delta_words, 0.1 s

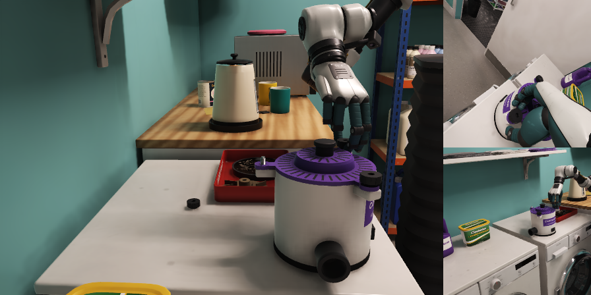R 216 189 664, -1 100 1, 18 2 -98, 38, tips 15 20 124, 24 73 126, 6 73 125, -9 40 66, -21 39 60. Base. Camera 354, -1 28 96, 100 3 0

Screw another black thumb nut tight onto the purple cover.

R left 1 up 2 ccw 30 tipright 1 close 11t500505500i500493500m501495500r500500500l500500500 B500500500
